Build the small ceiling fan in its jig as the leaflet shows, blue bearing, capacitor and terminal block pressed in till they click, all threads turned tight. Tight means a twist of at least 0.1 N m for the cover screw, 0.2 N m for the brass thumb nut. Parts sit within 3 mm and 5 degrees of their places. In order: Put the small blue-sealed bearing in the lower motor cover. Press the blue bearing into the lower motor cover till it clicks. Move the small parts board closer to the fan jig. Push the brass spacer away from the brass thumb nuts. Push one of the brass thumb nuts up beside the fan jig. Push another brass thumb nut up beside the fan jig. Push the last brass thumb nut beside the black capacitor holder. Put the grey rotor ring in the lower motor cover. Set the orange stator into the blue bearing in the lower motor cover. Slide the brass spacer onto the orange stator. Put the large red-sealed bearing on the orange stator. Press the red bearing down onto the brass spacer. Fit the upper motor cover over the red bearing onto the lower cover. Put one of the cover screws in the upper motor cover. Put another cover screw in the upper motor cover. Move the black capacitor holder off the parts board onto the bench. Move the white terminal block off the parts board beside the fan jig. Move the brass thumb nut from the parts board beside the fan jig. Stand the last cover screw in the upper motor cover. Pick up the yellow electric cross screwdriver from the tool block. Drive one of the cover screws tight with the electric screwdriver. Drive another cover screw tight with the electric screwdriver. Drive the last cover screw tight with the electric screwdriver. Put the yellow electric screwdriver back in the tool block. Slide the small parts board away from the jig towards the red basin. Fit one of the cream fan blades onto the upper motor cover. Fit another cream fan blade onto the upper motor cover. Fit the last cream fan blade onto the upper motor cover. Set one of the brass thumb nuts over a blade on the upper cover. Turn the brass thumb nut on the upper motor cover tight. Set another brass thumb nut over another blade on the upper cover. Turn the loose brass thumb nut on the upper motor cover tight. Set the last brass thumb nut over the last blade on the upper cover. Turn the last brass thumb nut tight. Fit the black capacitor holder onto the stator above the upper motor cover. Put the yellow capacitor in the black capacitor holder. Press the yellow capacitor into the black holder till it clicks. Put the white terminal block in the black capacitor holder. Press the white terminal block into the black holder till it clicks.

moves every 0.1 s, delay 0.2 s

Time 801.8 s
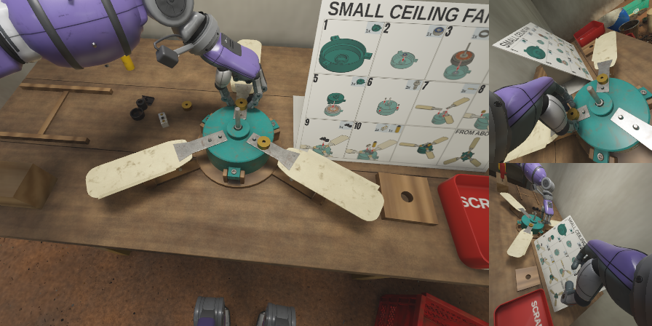C563 R606539287501600500441500581016t517525606i517569608m506544574r490540566e618518201 L495597336500600500401500489028t515473624i524430626m506430625r490460559e410543298 E506561

L501500499500456499500t501498500i500503500m500502500r500500506e501530492
L500499501501459499500t501496500i500505500m500505500
L500500501501465500500i500505500
L500500501500481500500t500497500m500505500
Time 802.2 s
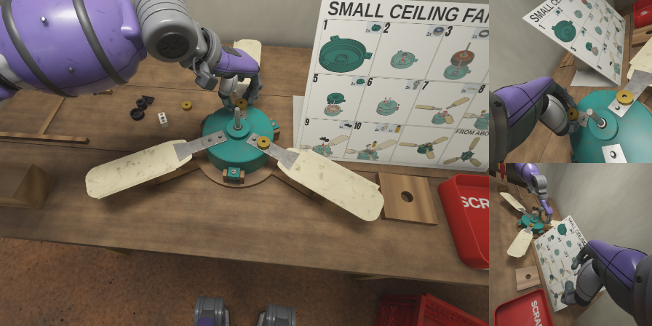C563 R606539287501600500441500581016t517525606i517569608m506544574r490540566e618518201 L495597336500600500425500434027t515473624i524432626m506432625r490460565e406548294 E506561

L500501500500498500500t500497501i499500500m500500499
L499501500500514500500t500497499i499503499m500502499
L499501500500527500500t501490497i499507498m500505498r500500497
L500501500500537500500t501484494i499511497m500509497
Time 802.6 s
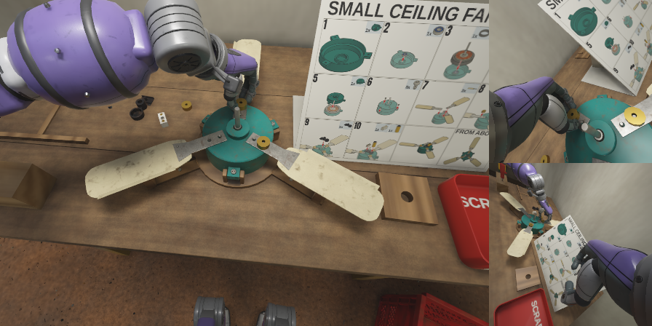C563 R606539287501600500441500581016t517525606i517569608m506544574r490540566e618518201 L495596336500600500439500420021t515470625i524434626m506435625r490460566e408552294 E506561

L500501500500544500500t501483494i499511497m500509497r500500497e499487504
L499500500499547500500i498512497m499509497r500500497
L500500500499547500500i498511497r500500497
L500500500500549500500r500500497
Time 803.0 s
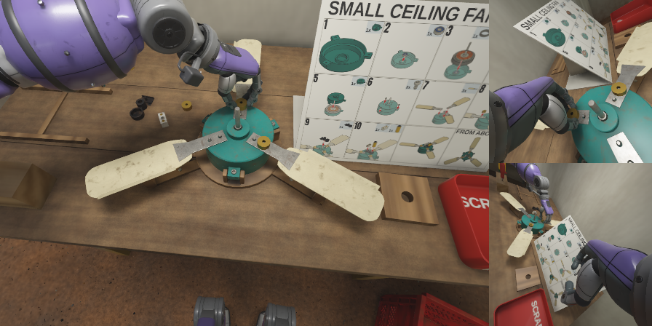C563 R606539286501600500442500581016t517525606i517569608m506544574r490540566e618518201 L495597336500600500407500463018t516468623i524435625m506436625r490460563e406548294 E506561

L500500500500551500500r500500497
L500500500500550500500
L500500500500542500500r500499497
L500499499500529500500t501491497i499506498m500505498r500500499
